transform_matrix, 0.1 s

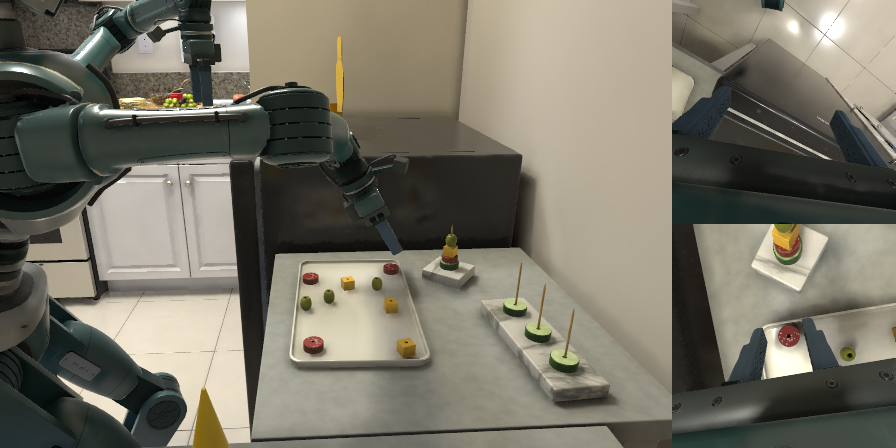R 602 -128 67, 46 -17 -87, -35 -94 0, 41. L 329 229 308, 0 0 -100, 0 100 0, 110. Base. Camera 151 -891 430, 38 86 -35, 92 -40 0
right matrix: 0.815 -0.346 0.465 0.602 -0.301 -0.938 -0.170 -0.128 0.494 -0.002 -0.869 0.067; gripper: 0.041
left matrix: -1.000 0.000 0.000 0.329 0.000 1.000 0.000 0.229 0.000 0.000 -1.000 0.308; gripper: 0.110
base: 0.000 0.000 0.000

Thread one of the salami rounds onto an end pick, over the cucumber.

right matrix: 0.815 -0.345 0.465 0.602 -0.301 -0.939 -0.169 -0.128 0.494 -0.002 -0.869 0.059; gripper: 0.038
left matrix: -1.000 -0.001 0.000 0.329 -0.001 1.000 0.000 0.229 0.000 0.000 -1.000 0.308
